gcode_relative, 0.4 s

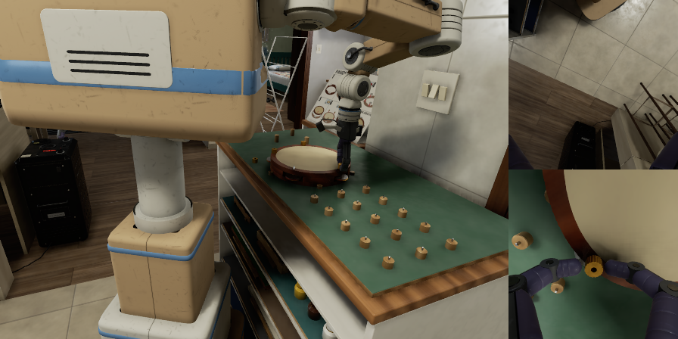R 313 -415 938, 0 0 -100, 100 4 0, 22, tips 0 -20 130, 0 19 131. L 265 320 1005, 0 0 -100, -87 49 0, 126, tips 0 101 126, 0 -101 129. Base. Camera -556 -280 1290, 91 13 -40, 15 -99 3

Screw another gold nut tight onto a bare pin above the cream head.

T1 G91 G1 X0.4 Y-0.1 Z0.2 A0.0 B0.0 C47.5 S22.3
T1 M100 (thumb) 0.0 1.2 -0.1
